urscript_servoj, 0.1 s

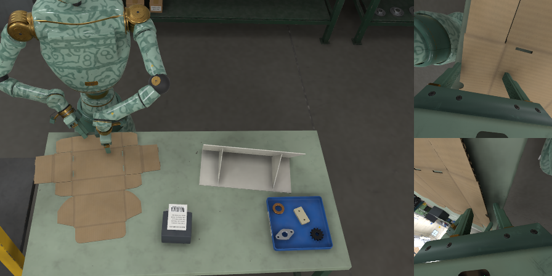R joints 10 38 -58 124 26 -61 -14, 325 -56 34, 46 49 -74, -85 0 -53, 46. L joints 77 15 -110 90 102 -80 11, 375 46 22, -15 0 -99, 99 -1 -15, 94. Torso joints 370. Base. Camera 1564 184 1699, -56 16 -81, 18 98 7
servoj([0.1785, 0.6558, -1.0069, 2.1582, 0.4468, -1.0688, -0.2413]) # right
rq_move(149) # right
servoj([1.3450, 0.2696, -1.9230, 1.5717, 1.7886, -1.3938, 0.1842]) # left
rq_move(37) # left
set_torso([0.370])
set_base([0.000, 0.000, 0.0000])

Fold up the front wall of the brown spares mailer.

servoj([0.1920, 0.6529, -1.0041, 2.1455, 0.4598, -1.0661, -0.2441]) # right
servoj([1.3322, 0.2630, -1.9190, 1.5355, 1.8171, -1.3981, 0.1488]) # left
rq_move(48) # left
set_base([0.000, 0.000, 0.0001])
